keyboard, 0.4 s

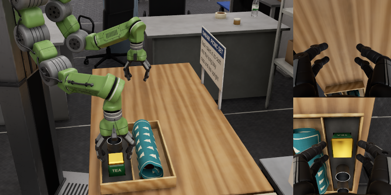R -119 705 962, 0 100 0, -99 0 -14, 70, tips 18 -43 146, 18 43 146, -18 43 146, -18 -43 146. L -58 680 1569, 0 100 0, 99 0 -15, 63, tips 18 39 147, 18 -40 147, -18 -40 147, -18 40 147. Base. Camera 806, -1 45 89, 100 2 0

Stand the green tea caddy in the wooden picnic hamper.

R> r65 z3 L> x1
